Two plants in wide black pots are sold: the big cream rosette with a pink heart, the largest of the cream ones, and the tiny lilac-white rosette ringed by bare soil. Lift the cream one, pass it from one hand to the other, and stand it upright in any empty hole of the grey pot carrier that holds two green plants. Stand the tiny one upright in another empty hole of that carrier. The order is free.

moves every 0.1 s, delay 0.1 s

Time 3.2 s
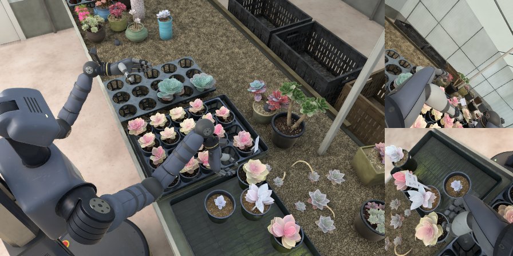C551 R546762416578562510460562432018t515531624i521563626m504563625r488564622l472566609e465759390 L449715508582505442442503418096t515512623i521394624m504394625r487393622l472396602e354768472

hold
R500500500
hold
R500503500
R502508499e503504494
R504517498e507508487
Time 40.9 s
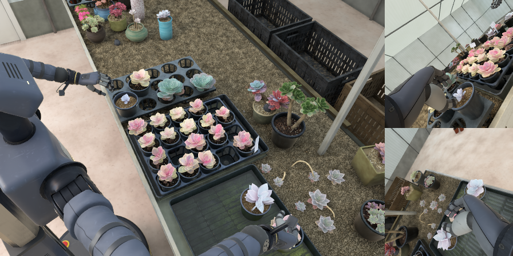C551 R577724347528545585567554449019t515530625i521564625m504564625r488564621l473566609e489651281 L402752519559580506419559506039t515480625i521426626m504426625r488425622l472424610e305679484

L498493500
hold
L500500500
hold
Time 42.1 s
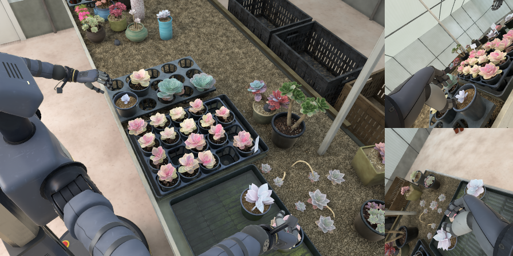C551 R577724347528545585567554449019t515530625i521564625m504564625r488564621l473566609e489651281 L401751519559580506420559506039t515480625i521426626m504426625r488425622l472424610e304679483

hold
hold
hold
hold
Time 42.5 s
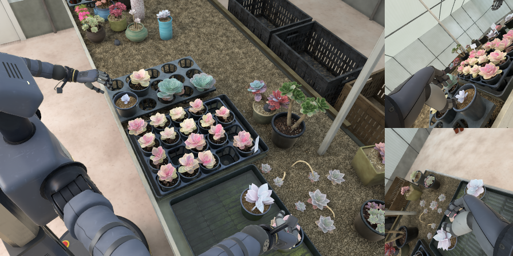C551 R577724347528545585567554449019t515530625i521564625m504564625r488564621l473566609e489651281 L401751519559580506420559506039t515480625i521426626m504426625r488425622l472424610e304679483

hold
hold
hold
hold
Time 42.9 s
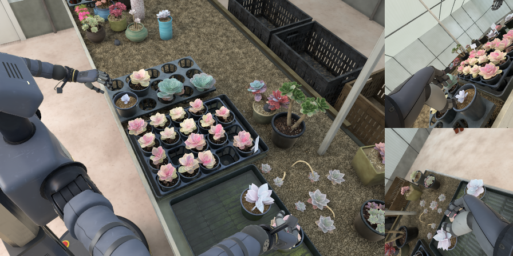C551 R577724347528545585567554449019t515530625i521564625m504564625r488564621l473566609e489651281 L401751519559580506420559506039t515480625i521426625m504426625r488425622l472424610e304679483

hold
hold
hold
hold
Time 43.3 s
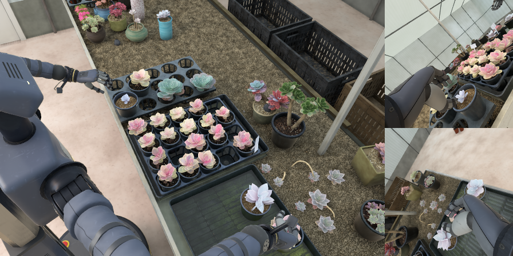C551 R577724347528545585567554449019t515530625i521564625m504564625r488564621l473566609e489651281 L401751519559580506420559506039t515480625i521426626m504426625r488425622l472424610e304679483

done
